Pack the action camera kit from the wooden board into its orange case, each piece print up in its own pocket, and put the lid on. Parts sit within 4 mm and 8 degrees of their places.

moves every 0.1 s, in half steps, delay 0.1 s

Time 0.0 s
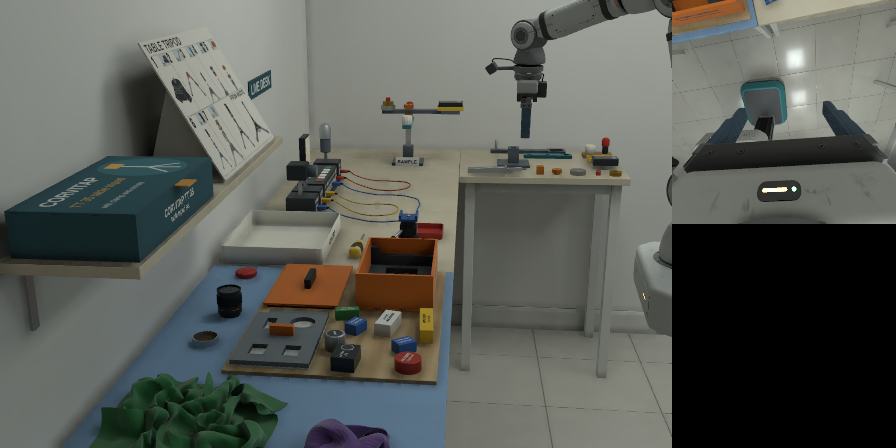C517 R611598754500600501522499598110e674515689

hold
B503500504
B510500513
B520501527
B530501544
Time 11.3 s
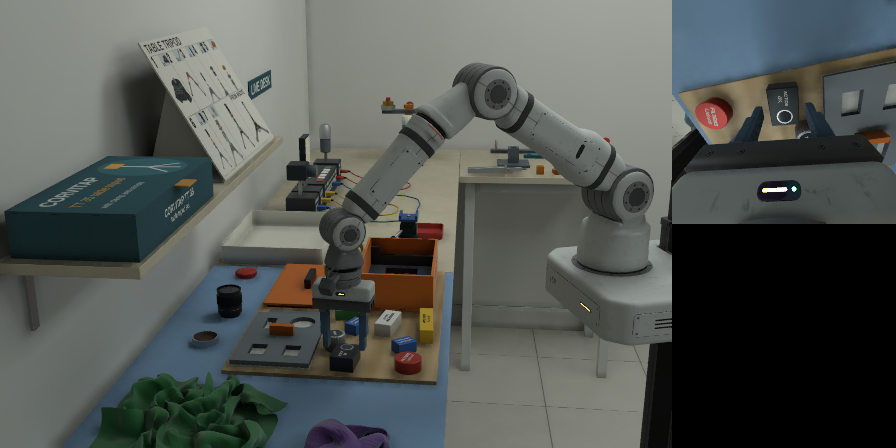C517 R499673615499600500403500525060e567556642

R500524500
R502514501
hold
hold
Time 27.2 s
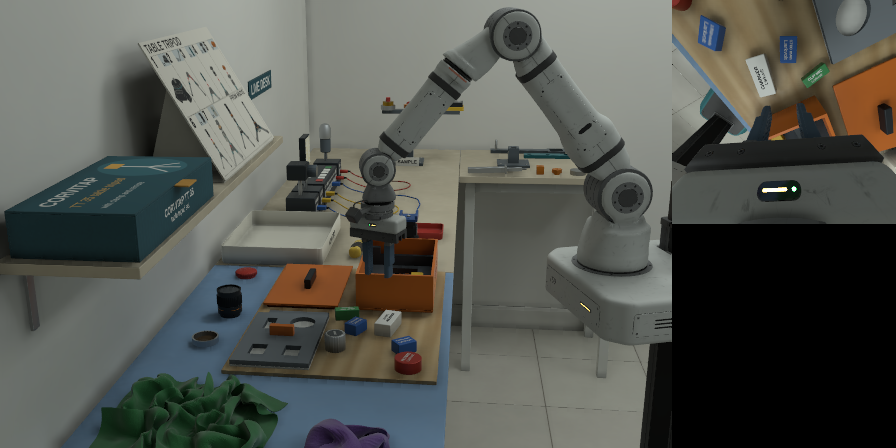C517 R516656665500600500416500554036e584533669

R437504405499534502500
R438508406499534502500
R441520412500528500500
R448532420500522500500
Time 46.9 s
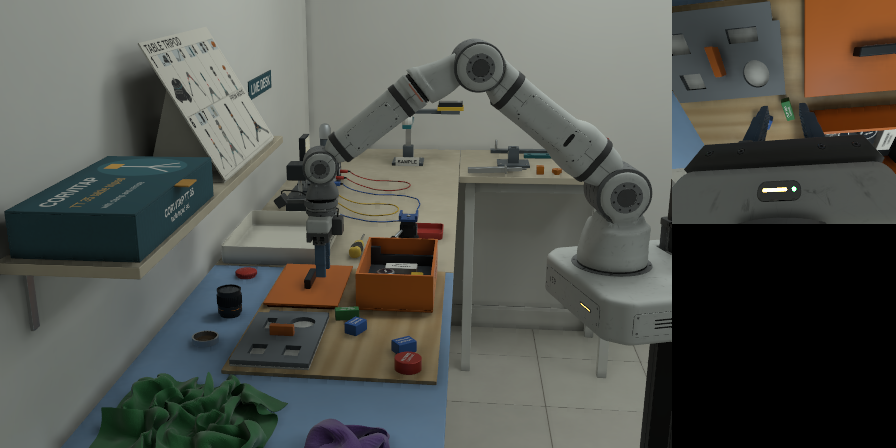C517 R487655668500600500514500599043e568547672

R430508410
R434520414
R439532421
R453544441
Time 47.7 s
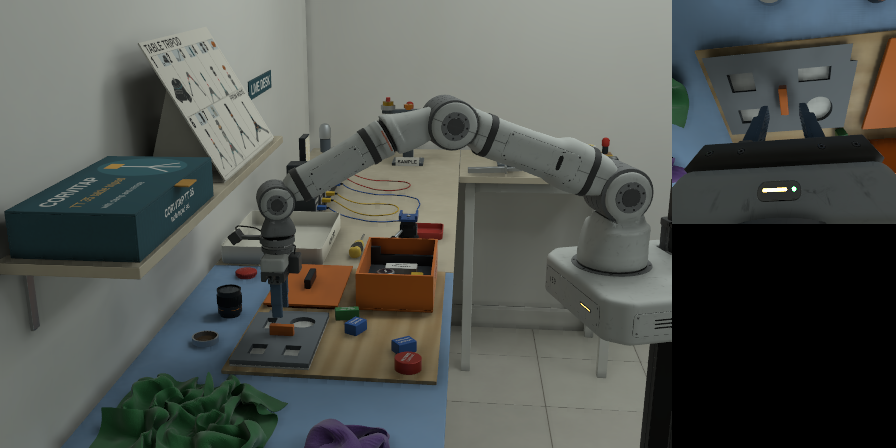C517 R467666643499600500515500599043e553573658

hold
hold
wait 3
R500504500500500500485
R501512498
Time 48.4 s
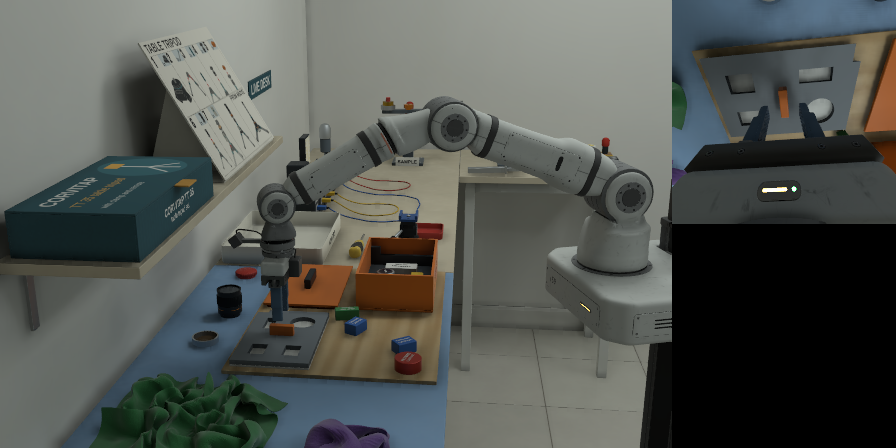C517 R467667643499600500514500599043e553574658

R501524498
R503532500
R503536500
R502534501
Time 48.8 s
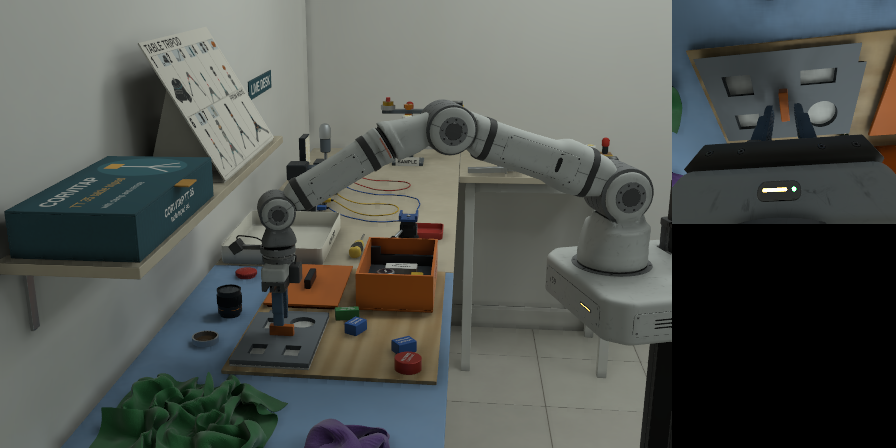C517 R467671643499600500515500599028e552576657

R500524500
R500514500
R500506500
hold
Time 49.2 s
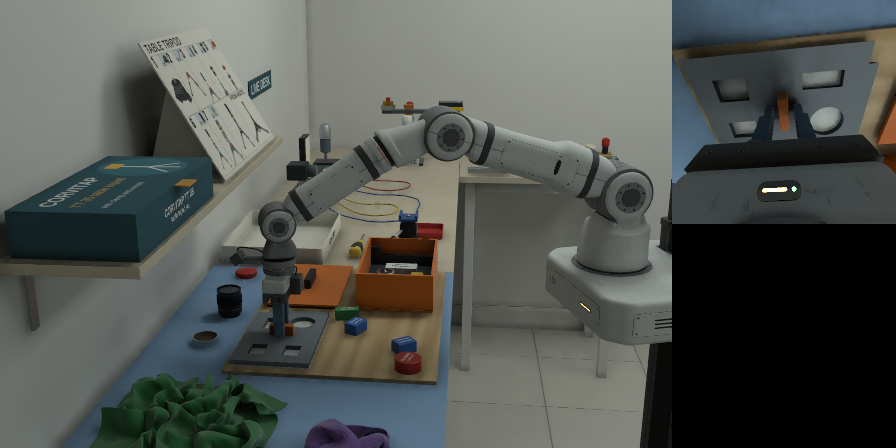C517 R467677643499600500515500599028e551578657

R500500500
hold
R500500500500502500472
hold
hold
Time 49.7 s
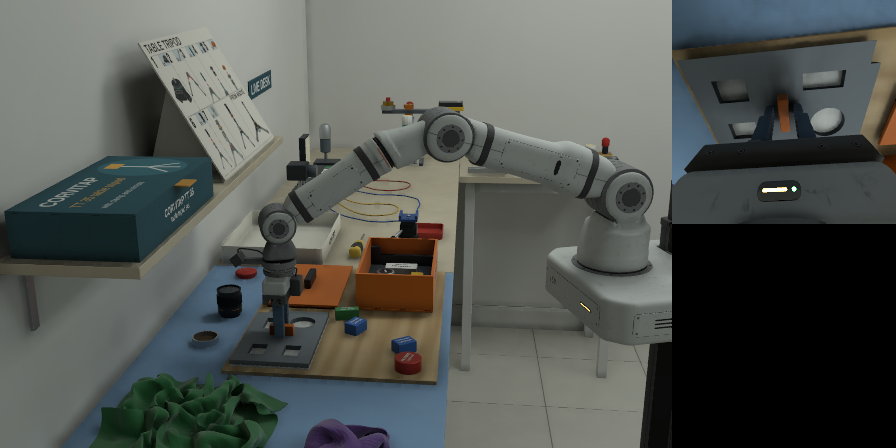C517 R467677643499600500515500599027e551579657

hold
hold
hold
R503496500
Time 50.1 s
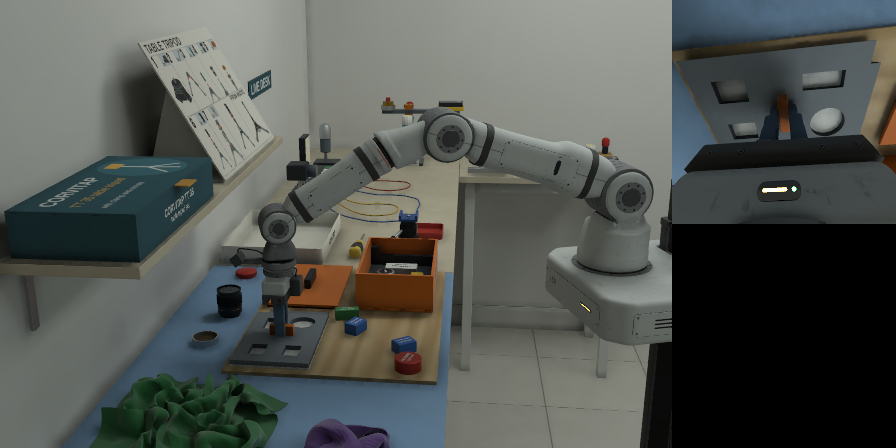C517 R467677643499600500515500599013e551579657

R503488500
R500474500
R500452500
R503430503
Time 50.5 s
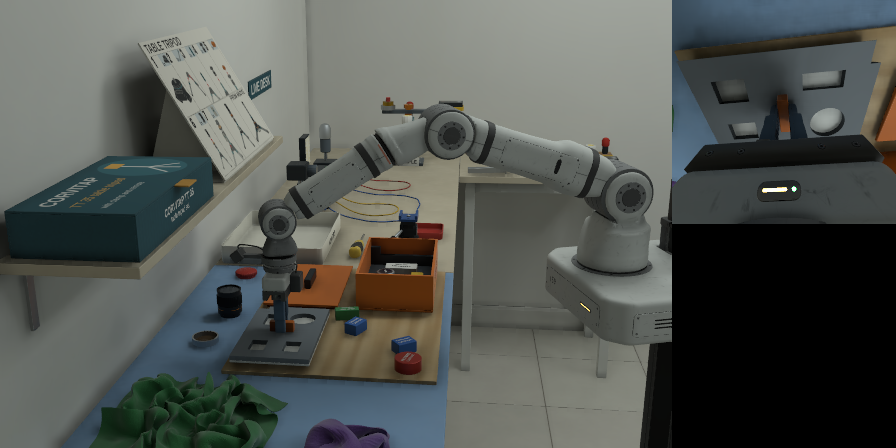C517 R467674643499600500515500599013e551577657

R518414519
R535412539
R552424559
R566442571
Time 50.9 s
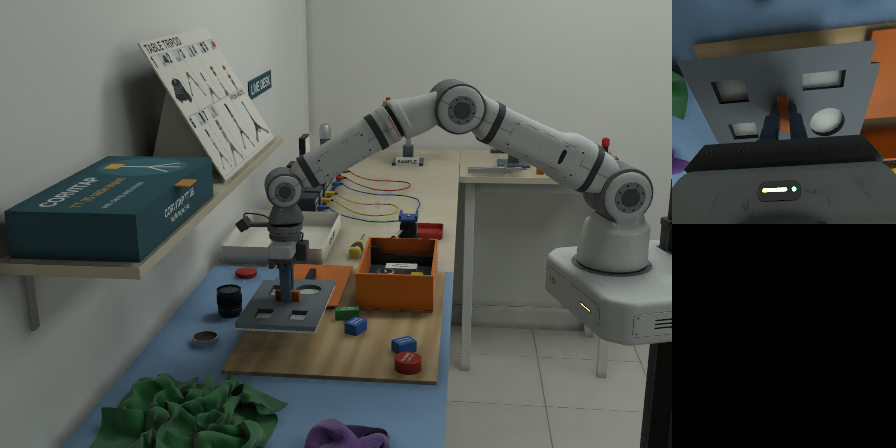C517 R472658648499600500515500599013e556566660

R573460577
R578470581
R579480582
R581488584
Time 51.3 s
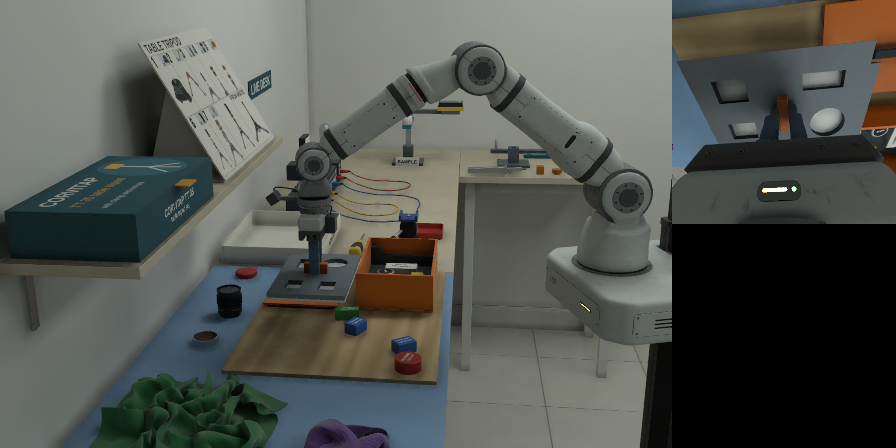C517 R487650663499600500515501599013e567548668

R580494585
R578498584
R578498584
R578498584
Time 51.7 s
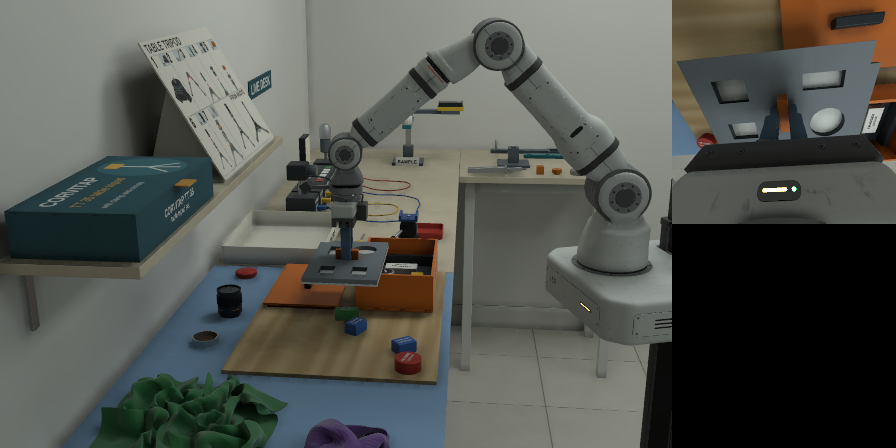C517 R503649680499600500515500599013e578537676

R580498585
R578498584
R577498583
R573500577
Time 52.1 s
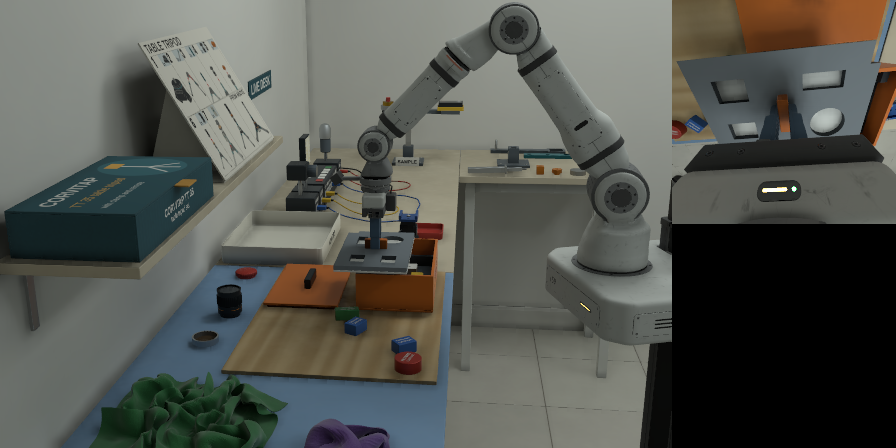C517 R519649697499600500515500599013e588530683

R561504564
R546506548
R525512527
R509516511500498500500
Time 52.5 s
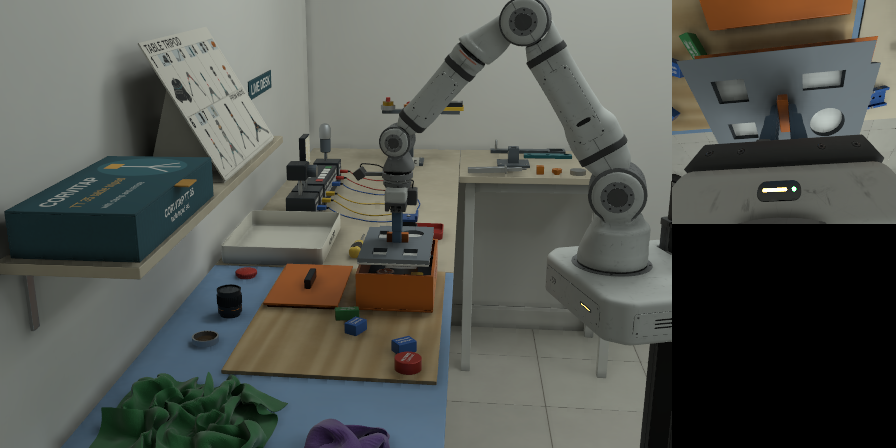C517 R531650709499600500515500599013e595527688

R502514501
hold
hold
hold
hold
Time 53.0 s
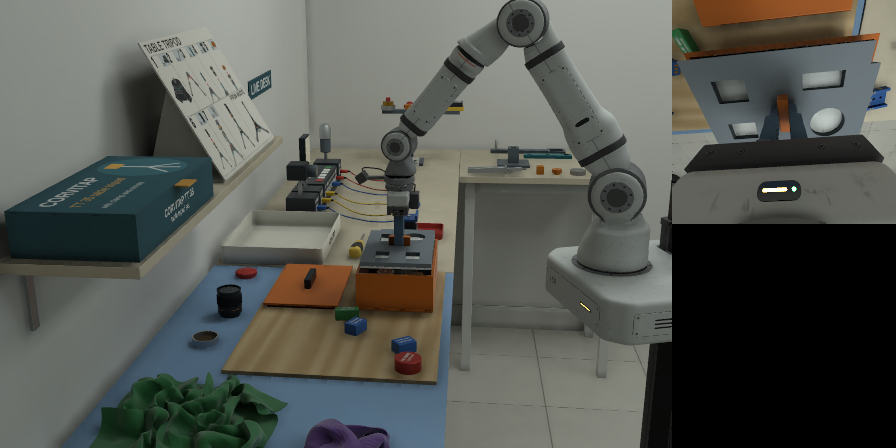C517 R531653710499600500515500599013e594528689

R498502499
R498504499
R498508499501502498500
R500508500
R500510500
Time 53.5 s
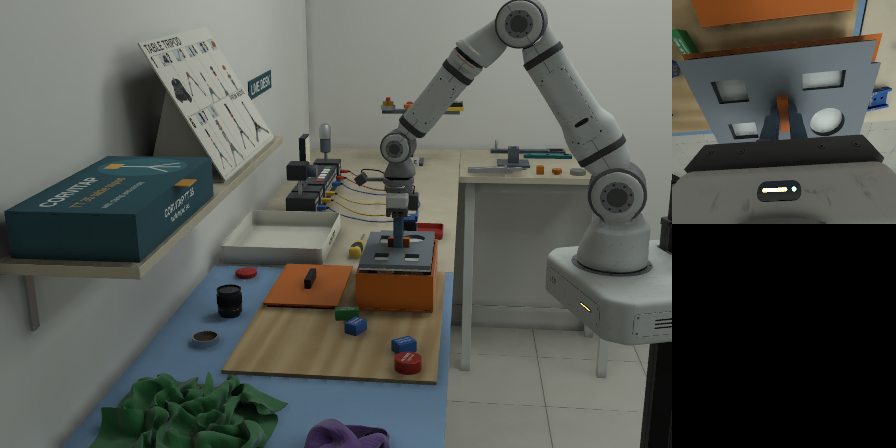C517 R531654709500600500515500599013e593528690

R500510500
R500512500
R500514500
R500520500
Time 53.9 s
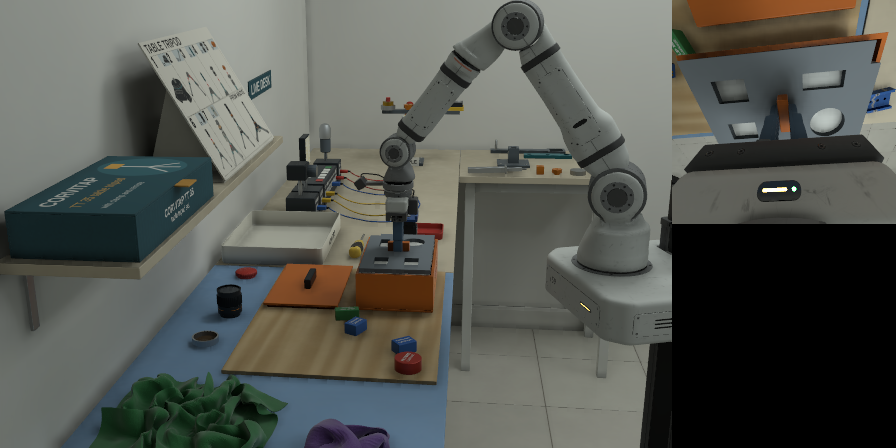C517 R531656709500600500515500599013e592529690

R500526500
R501530498
R501528498
R502524501
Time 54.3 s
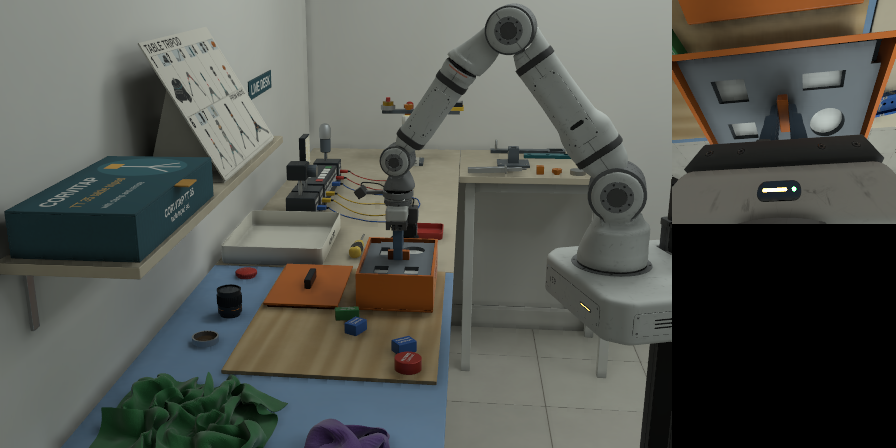C517 R531662709500600500515500599013e588531691

R502516501
R500510500
R500506500
hold
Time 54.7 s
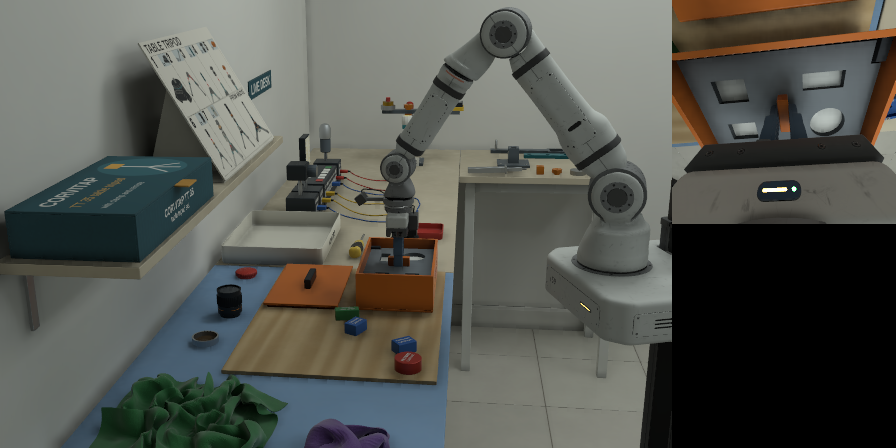C517 R531665709500600500515500599013e586533692

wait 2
R500500500500500500531
hold
R500498500
R500496500
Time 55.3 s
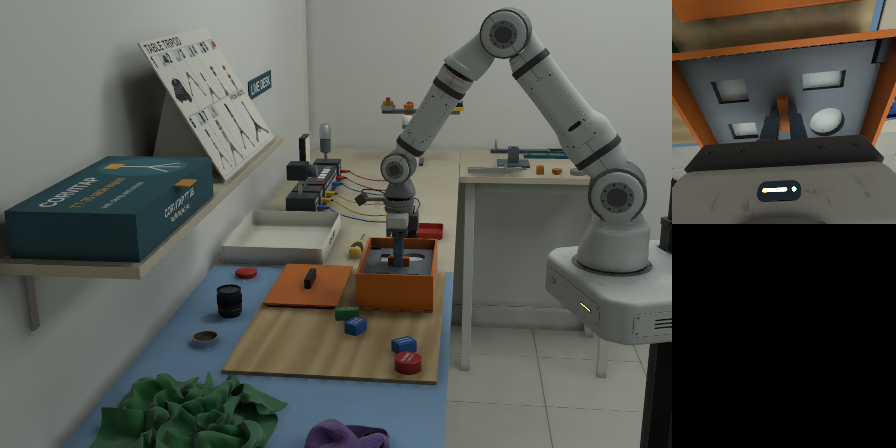C517 R531665709499600500515500599016e586533692

R500488500
R500478497
R501462487
R499452470500498500500
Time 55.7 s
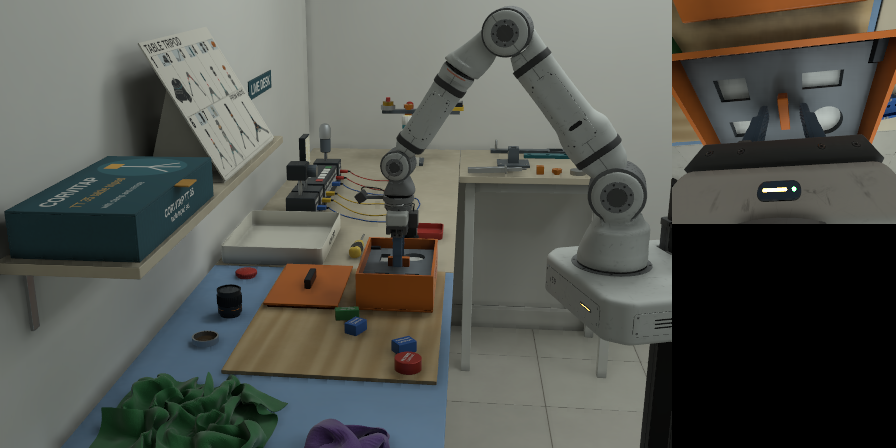C517 R531663709500600500515500599044e587532691

R500456442498492499500
R498468416498486499500
R499482398500480500500
R498494392500476500500
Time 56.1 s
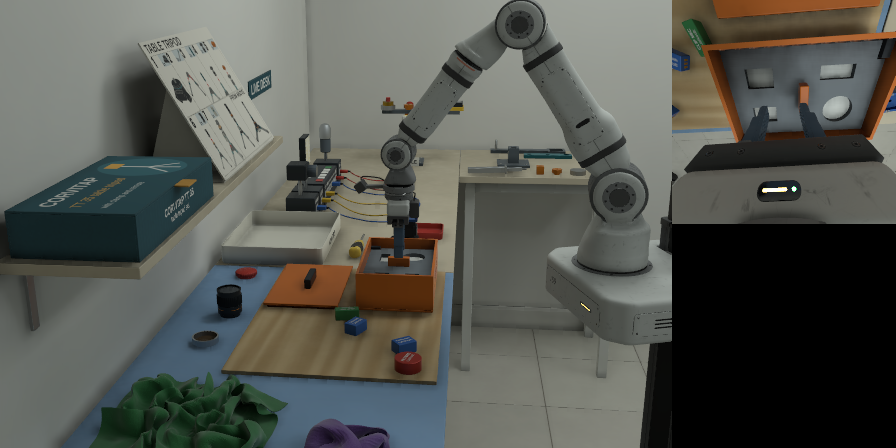C517 R531655699500600500510500599044e592528685

R498498390499472502500
R497500391499470502500
R498500390499470502500
R498500390498472499500
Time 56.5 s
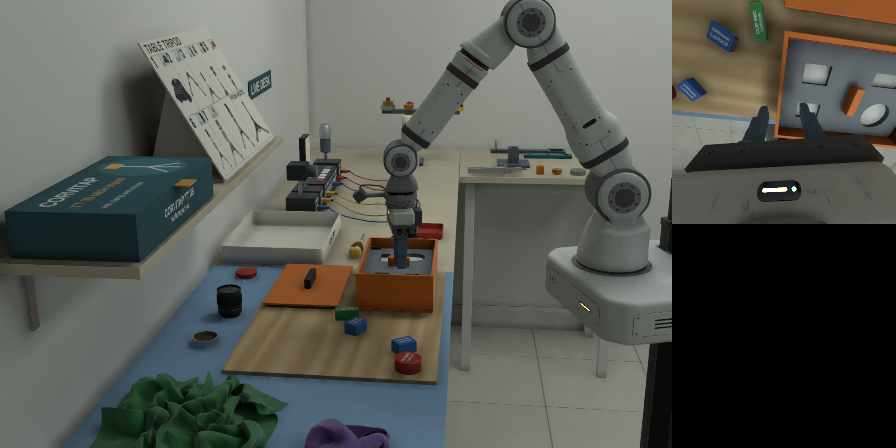C517 R530654677499600500492500600044e593527675

R497500391498472499500
R497502391500472500500
R497506391500472500500
R498514392498472499500
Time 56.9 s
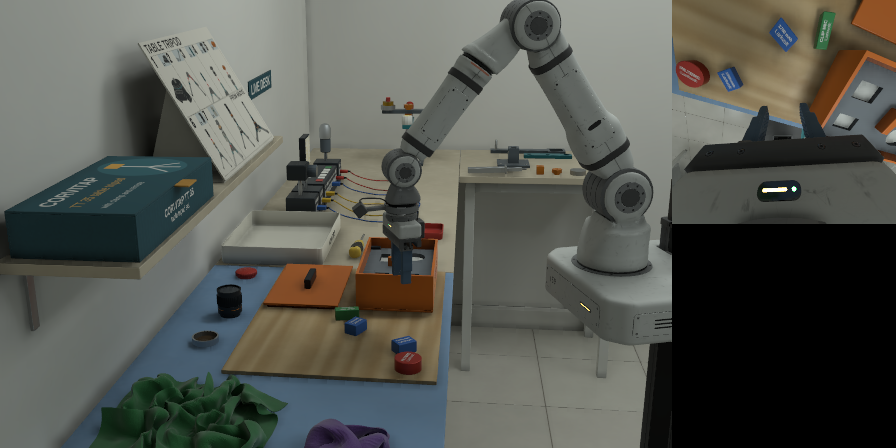C517 R529654654499600500472500596044e592528665

R497528400497476500500
R498540411499482502500
R500548436
R500548460500496500500
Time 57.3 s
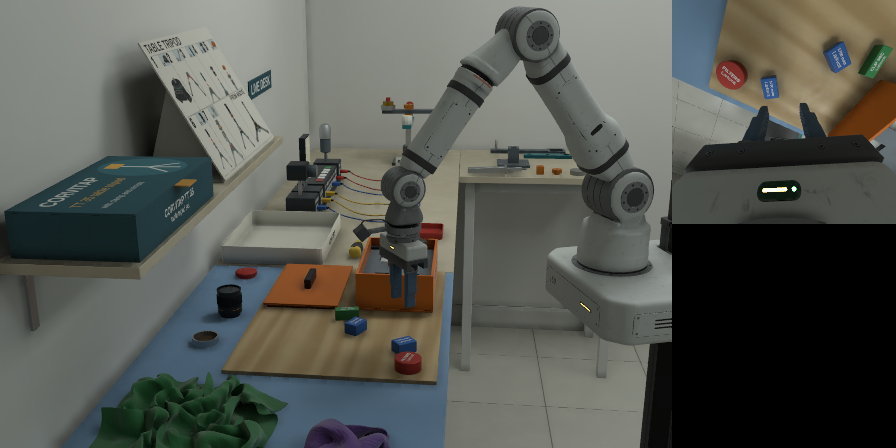C517 R528659633499600500456500590044e588532654

R500538484
R500526494
R502514501
hold
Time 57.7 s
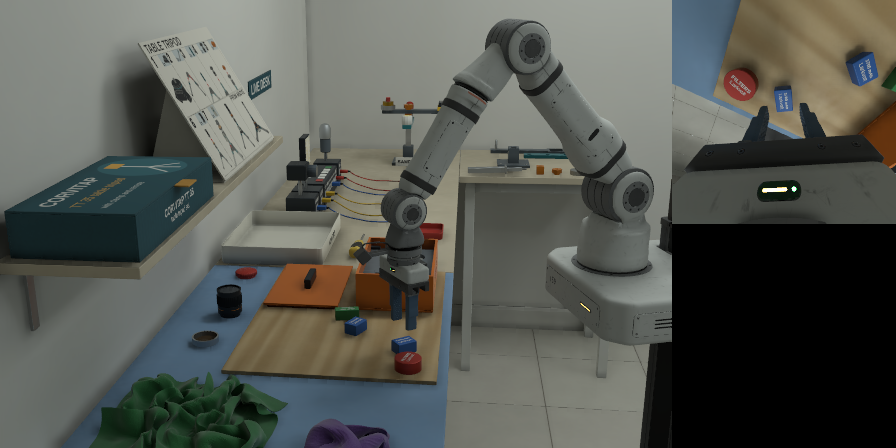C517 R528668628500600500455500589044e583537650

hold
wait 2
R500504500
R500512500
R500526500498498499500
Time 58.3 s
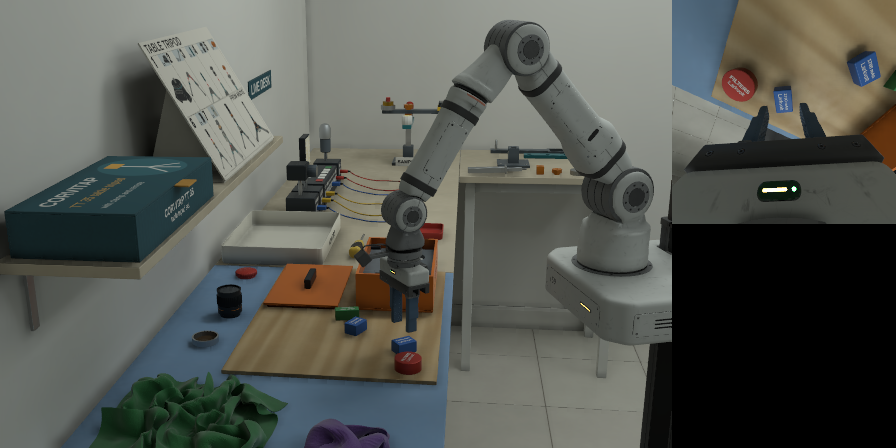C517 R528668628499600500455500589044e583537650

R500536500
R500538500
R500534500
R500524500
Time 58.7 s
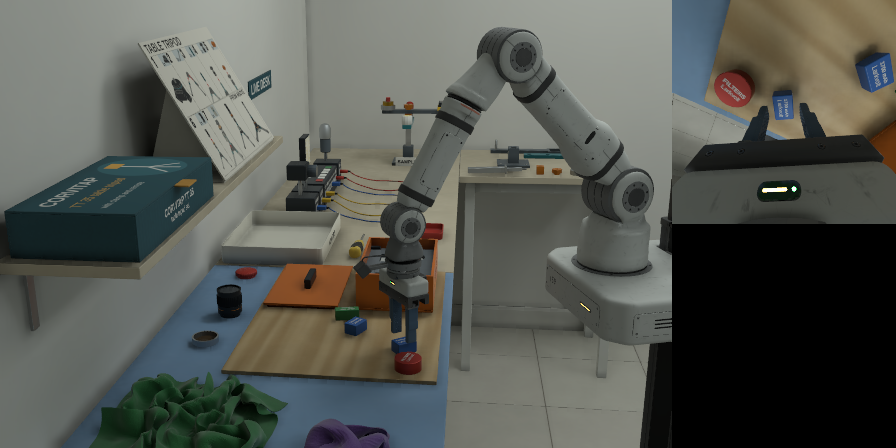C517 R528675628500600499454501589044e579541648

R500516500
R500508500
hold
hold
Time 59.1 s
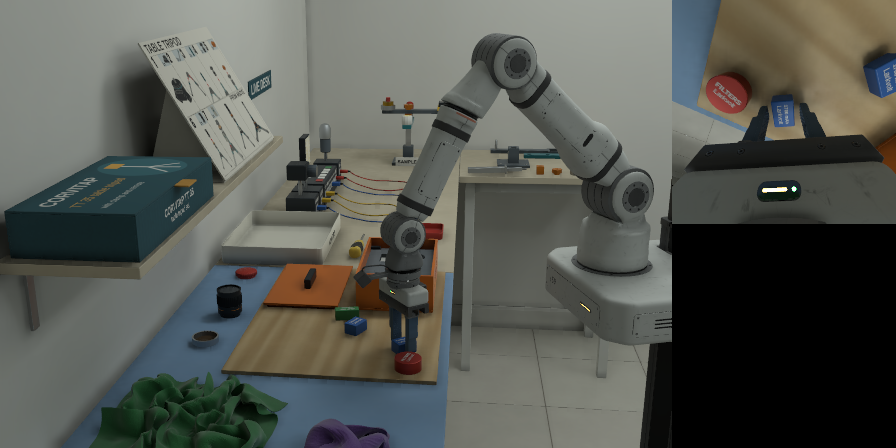C517 R528679628500600499454501589044e577543648

hold
R500498500500500500460
R500498500500500500460
R500500500500500500460
R502500501500500500464
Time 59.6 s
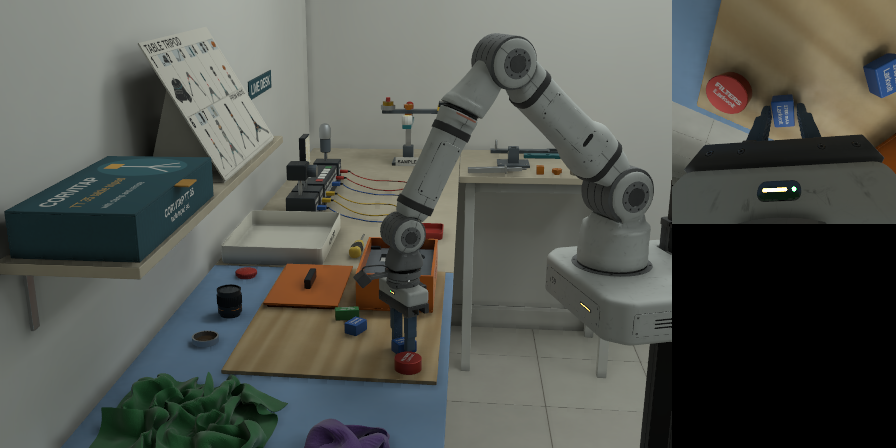C517 R528679628500600499454501589032e577543648

hold
hold
R500496500
R500486500
R499468504
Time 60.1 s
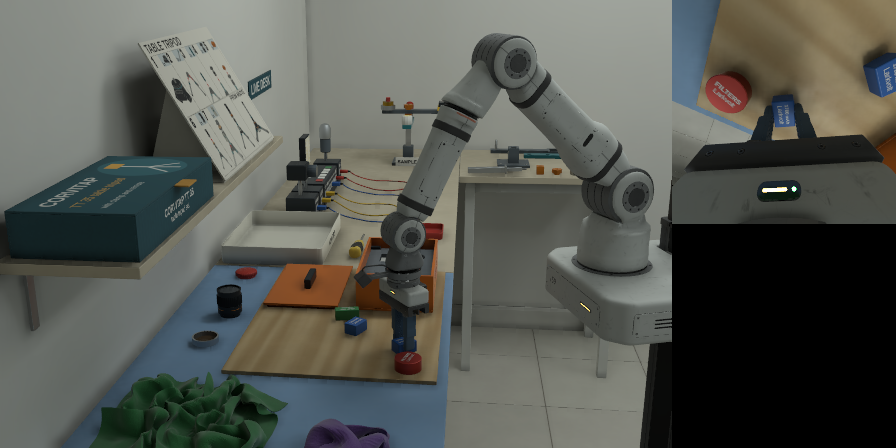C517 R528679628500600499454501589029e577543648

R499448513502496501500
R497434531502488501500
R494430553500476500500
R489438570500468500500
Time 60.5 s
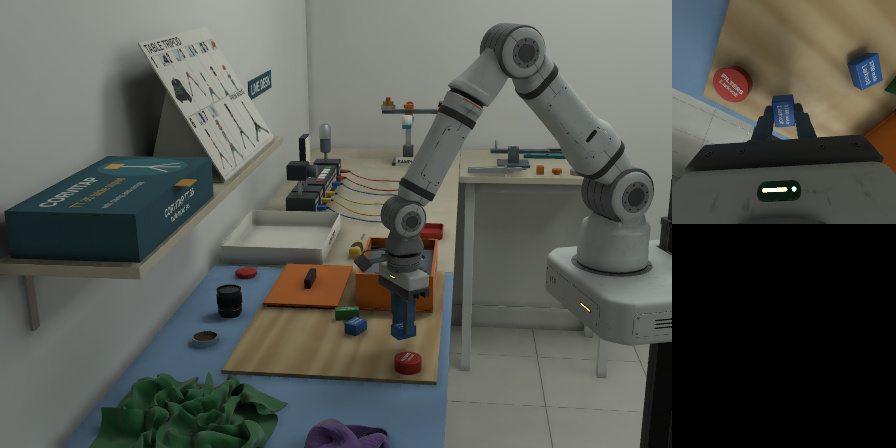C517 R528669631499600500451500587029e582537651

R490452576500462500500
R490464576500462500500
R490470576501462498500
R489474580501462498500
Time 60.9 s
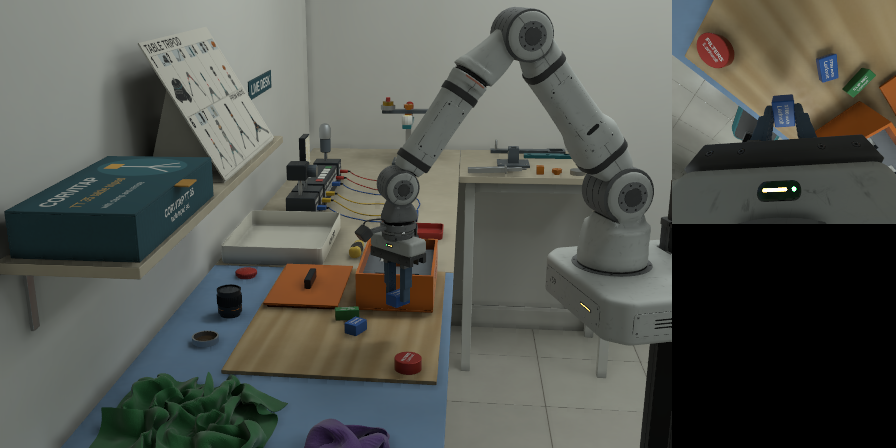C517 R526659646499600499431500572029e587531660

R487478582502460501500
R489484583502460501500
R489488583500462500500
R489490583500462500500
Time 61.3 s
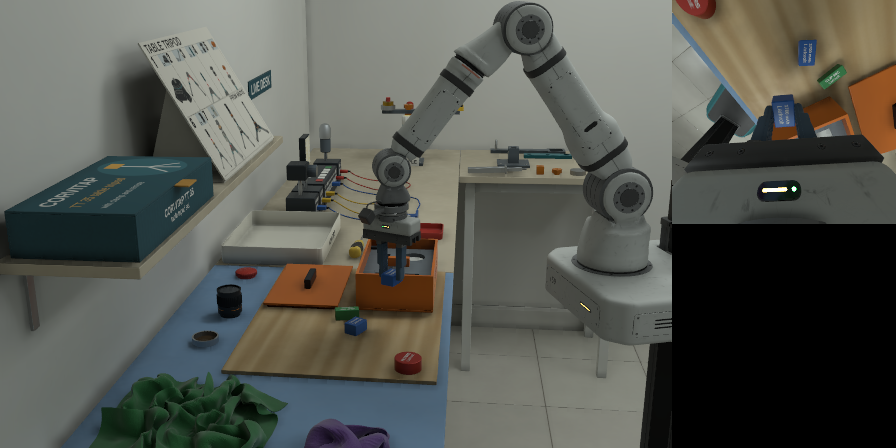C517 R524654662499600500414500551029e589529668

R489494583500462500500
R489498586500462500500
R488504590500468500500
R489514583502476501500
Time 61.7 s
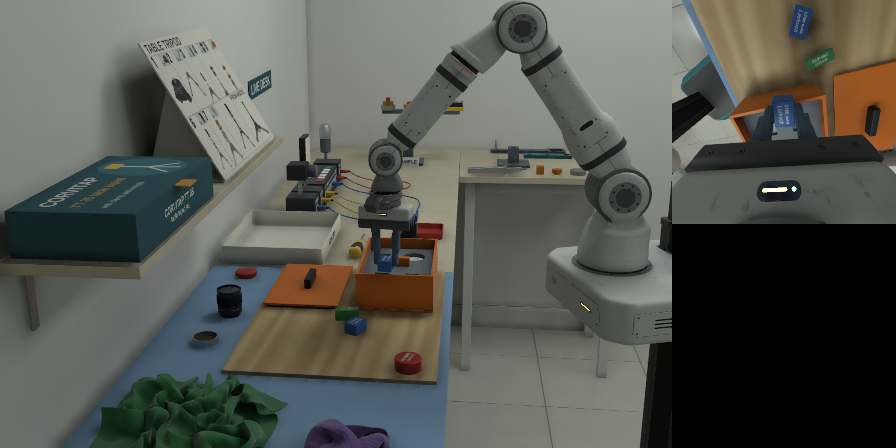C517 R522653680500600499403500526029e589529676

R493528560502486501500
R495534533
R497530513
R499518504
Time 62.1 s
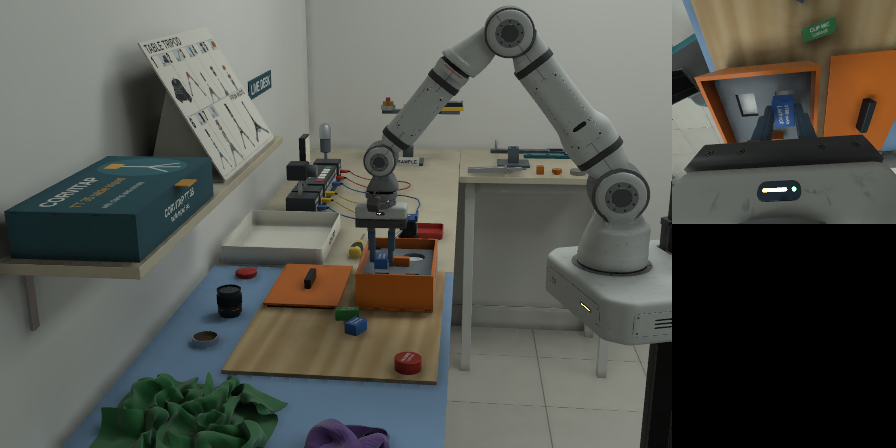C517 R520658693500600500401500515029e585532683

hold
hold
hold
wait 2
R500506500
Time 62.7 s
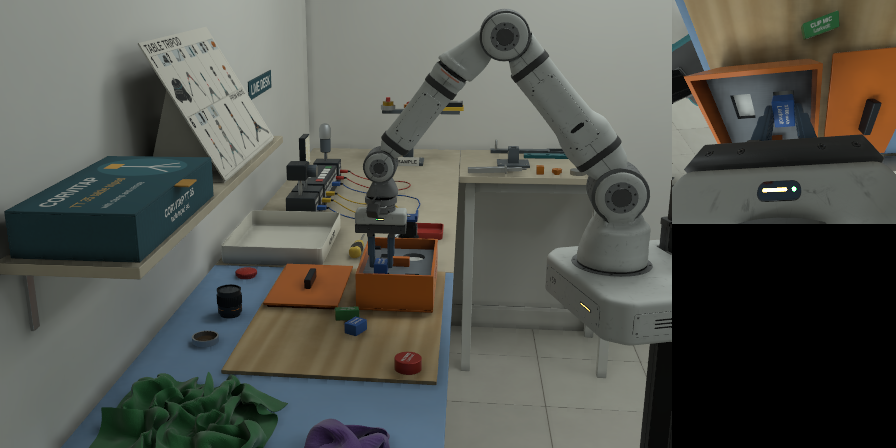C517 R520660693499600500401499515029e583534683

R498512499501500498500
R498514499
R498512499
R500512500
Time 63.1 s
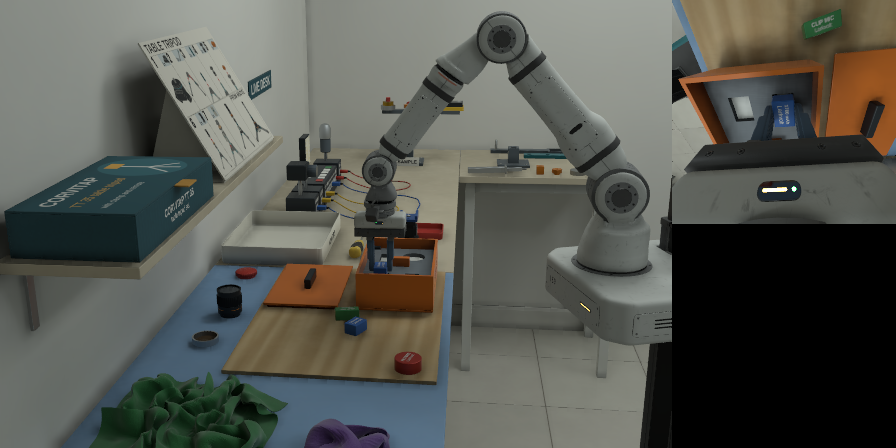C517 R520663693500600501401500515029e582535683

R502514501
R502514501
R500512500
R500506500
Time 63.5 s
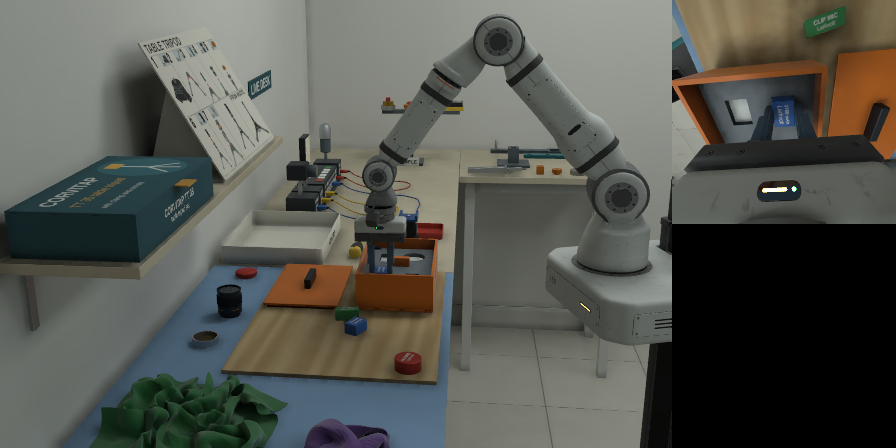C517 R520666693500600501401500515029e580536683

hold
hold
R500502500500500500515
hold
R500500500499500502500
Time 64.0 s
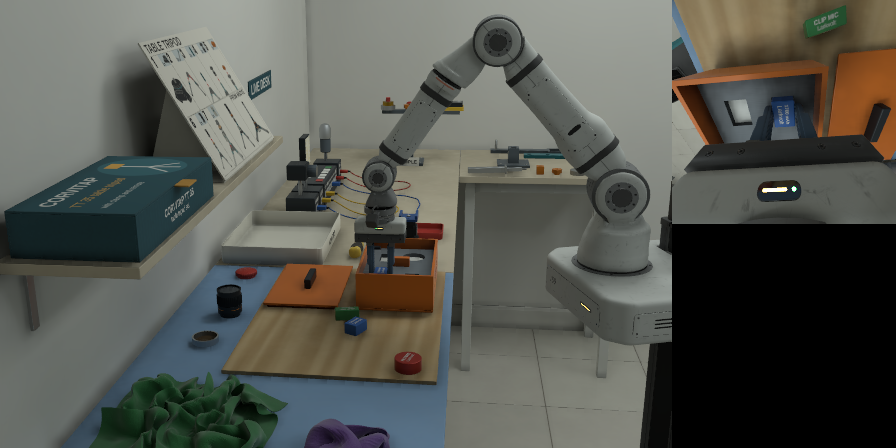C517 R520666693500600501401500515035e580536683

R500494500
R500488500
R500480497
R498466490500502500500
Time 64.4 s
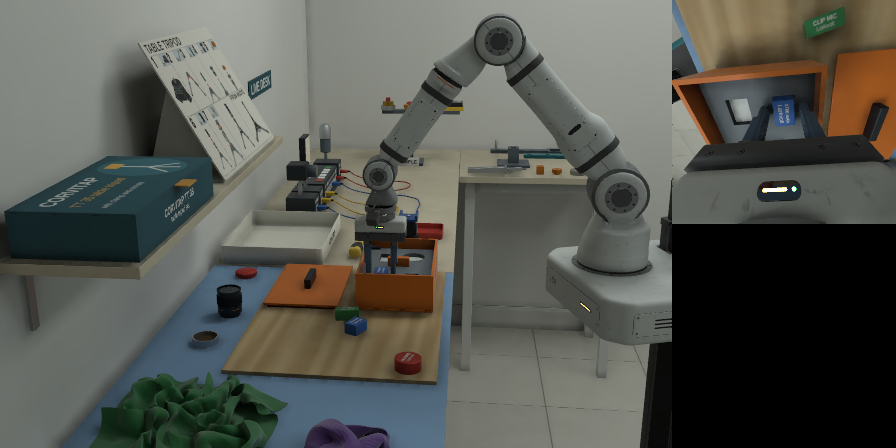C517 R520665693499600500401499515044e581536683

R493454481500504500500
R483456456500512500500
R474466430500522500500
R468482411498530499500
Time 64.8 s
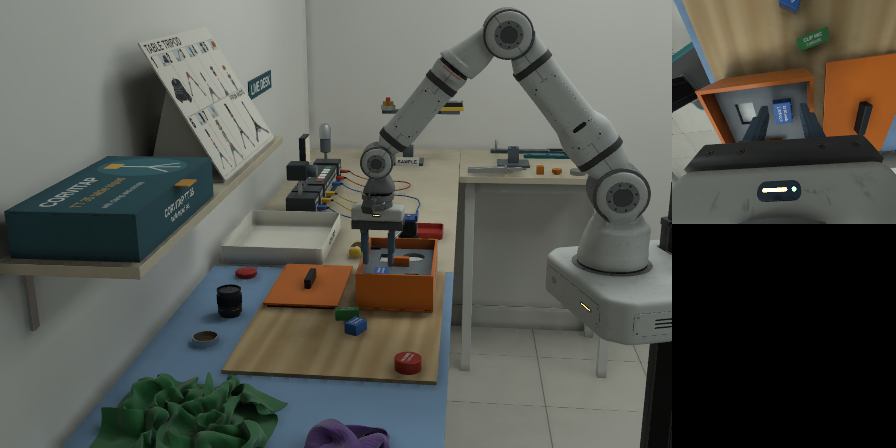C517 R518656687499600500402499521044e584533681

R465492403500534500500
R465506403500536500500
R465516403500536500500
R467530410498532499500
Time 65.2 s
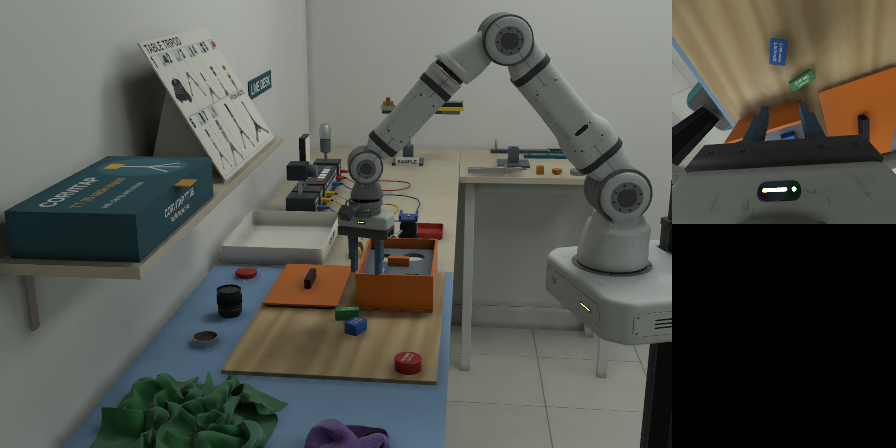C517 R510655667499600500410499543044e581535672

R472540423498528499500
R481546446499518502500
R488546468499510502500
R496538489
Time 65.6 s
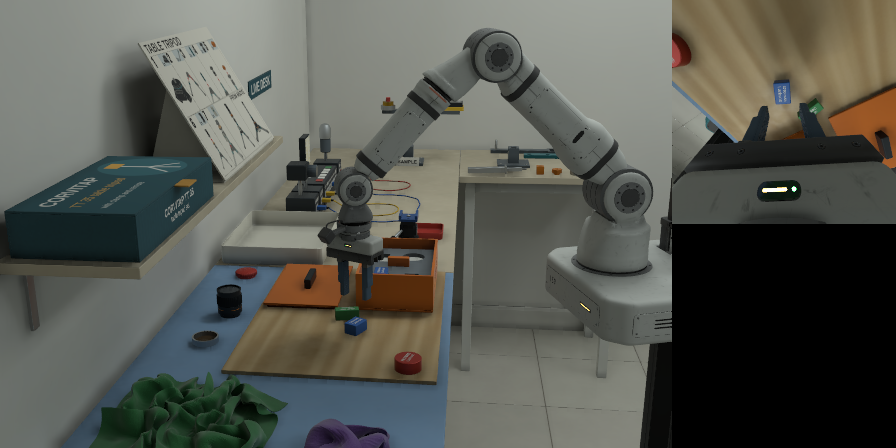C517 R505664654500600500418500558044e574541664

R498526496
hold
hold
hold
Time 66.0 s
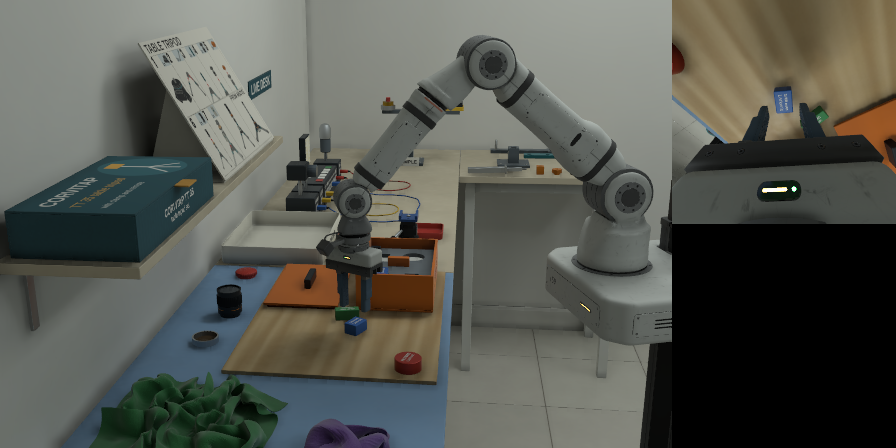C517 R505668653500600499419500559044e571545663

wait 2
R502506501
R502514501502500501500
R500526500
R501534498
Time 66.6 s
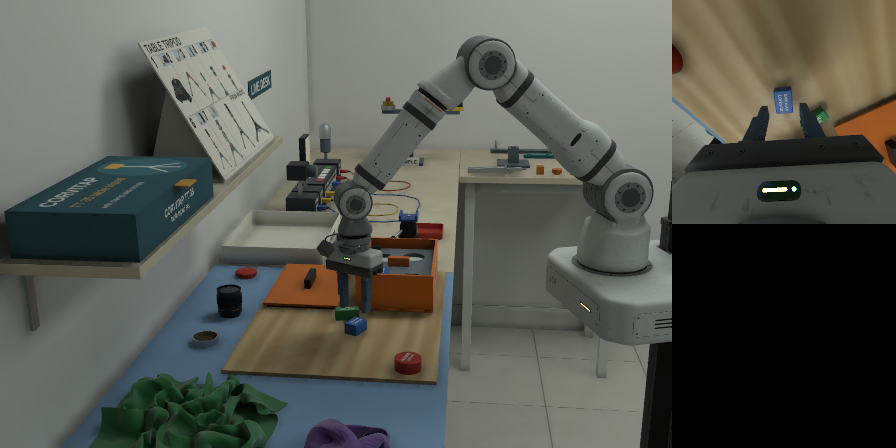C517 R505669653499600500419500558044e571545663

R500538500500498500500
R502536501
R500526500
R500516500
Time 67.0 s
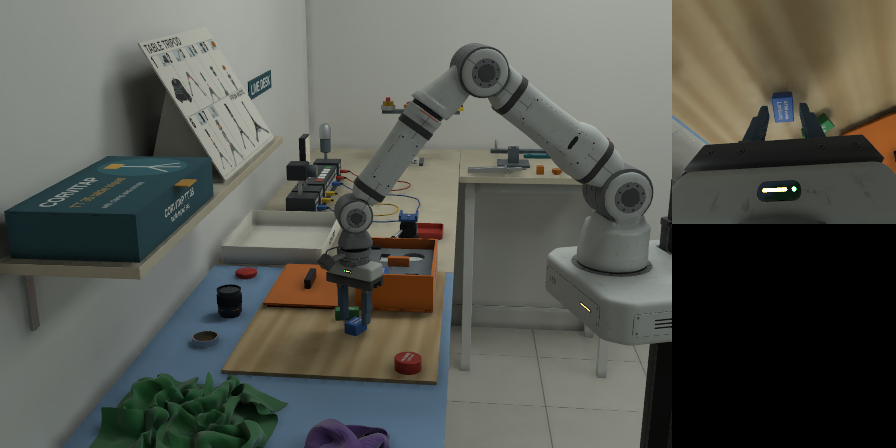C517 R505677653499600500418499558044e567549662

R500506500
hold
hold
hold
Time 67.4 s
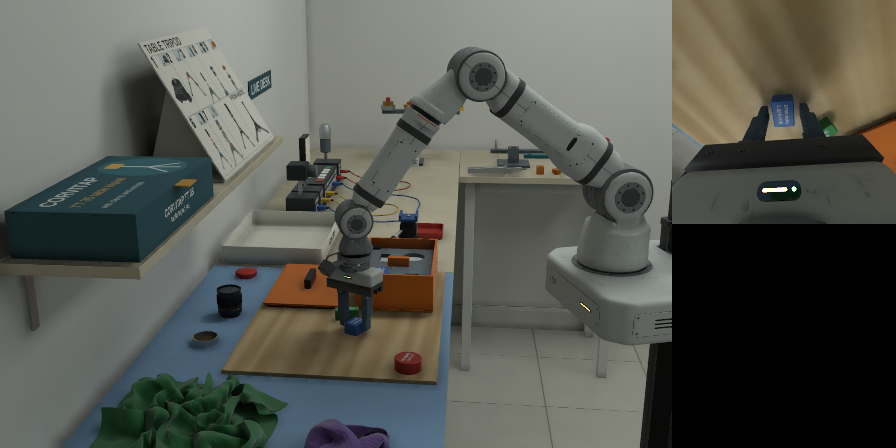C517 R505679653499600500418499558044e566550662

R500500500500500500460
R500498500500500500460
R500498500500500500460
R500500500500500500467
hold
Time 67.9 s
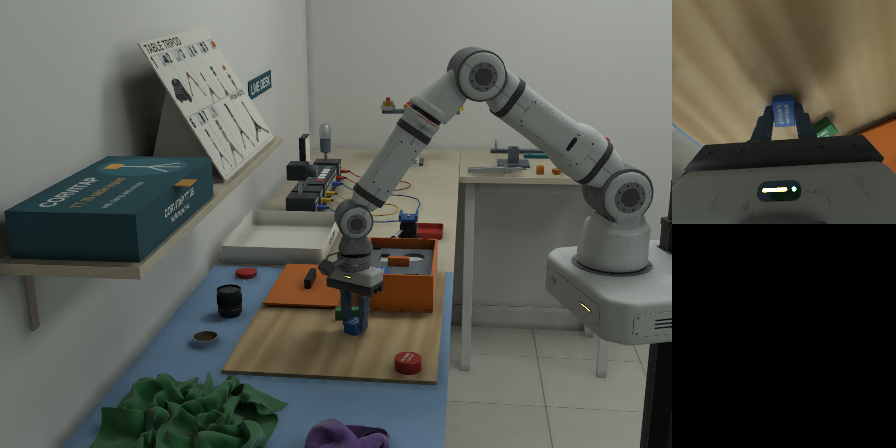C517 R505679653499600500418499558029e566550662

hold
R500494500
R500486500
R500468500
R503448500
R509430508500498500500
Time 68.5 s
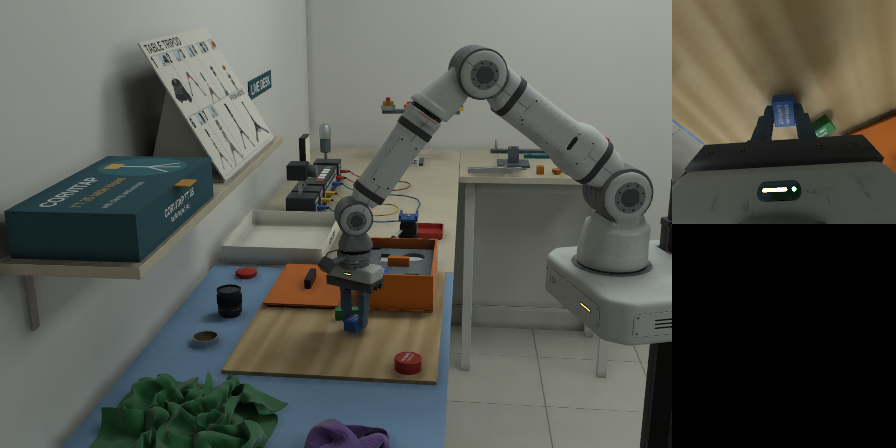C517 R505676653499600500418499558029e568549662

R520422523500494500500
R534426543500486500500
R550438562498476499500
R560454574498470499500
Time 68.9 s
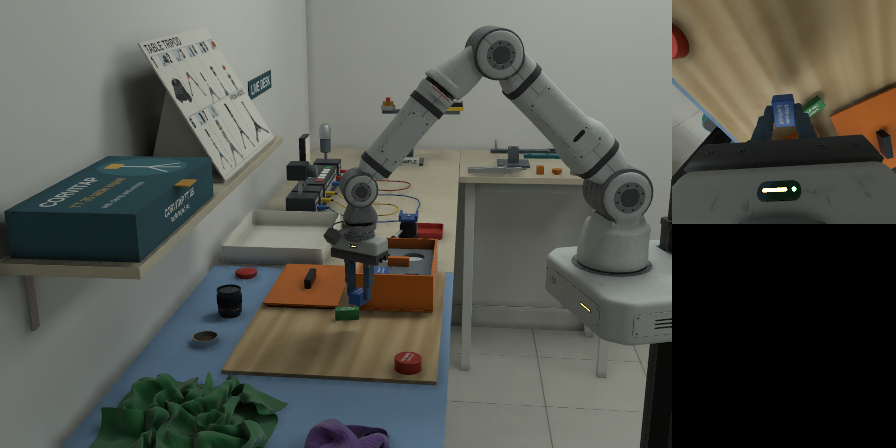C517 R508661657499600500416499554029e577539665

R565468581501468498500
R567478582501468498500
R568486583501468498500
R568496580500470500500
